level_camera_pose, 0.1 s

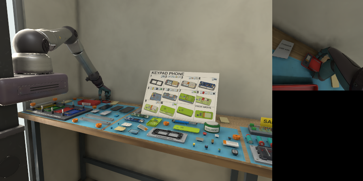R -251 315 1349, 0 100 0, 56 0 83, 50, tips 15 15 124, 24 80 125, 6 80 125, -10 40 61, -21 40 55. Base. Camera 1130, 0 17 99, 100 -2 0
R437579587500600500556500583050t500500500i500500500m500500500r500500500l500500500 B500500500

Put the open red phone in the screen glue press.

R437577587500600500556500583035t500508499i500496500m500496499r500501497l500500499
